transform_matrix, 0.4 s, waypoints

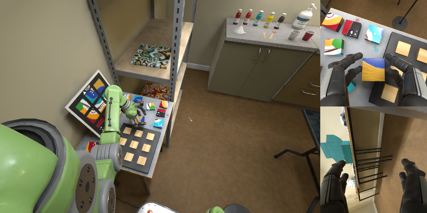R -14 -261 740, -90 -26 -36, 35 10 -93, 126, tips 18 -74 147, 18 74 147, -18 74 147, -18 -74 147. L 529 302 916, 18 -41 -89, -92 -39 -1, 51, tips 18 34 147, 18 -33 147, -18 -35 147, -18 35 147. Base. Head 20 51. Camera 103 27 1651, 59 22 -78, 35 -94 0
right matrix: -0.275 0.346 -0.897 -0.014 0.961 0.102 -0.256 -0.261 0.003 -0.933 -0.360 0.740; gripper: 0.126; thumb: 0.018 -0.074 0.147; index: 0.018 0.074 0.147; middle: -0.018 0.074 0.147; ring: -0.018 -0.074 0.147
left matrix: 0.346 -0.920 0.184 0.529 -0.822 -0.392 -0.413 0.302 0.452 -0.008 -0.892 0.916; gripper: 0.051; thumb: 0.018 0.034 0.147; index: 0.018 -0.033 0.147; middle: -0.018 -0.035 0.147; ring: -0.018 0.035 0.147
base: 0.000 0.000 0.000
head: 0.356 0.892

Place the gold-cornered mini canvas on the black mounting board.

right matrix: -0.275 0.346 -0.897 -0.014 0.961 0.102 -0.255 -0.262 0.004 -0.933 -0.360 0.740
left matrix: 0.137 -0.988 0.068 0.469 -0.880 -0.153 -0.449 0.339 0.454 0.001 -0.891 0.920; gripper: 0.052; index: 0.018 -0.034 0.147; middle: -0.018 -0.032 0.147; ring: -0.018 0.033 0.146
head: 0.353 0.892
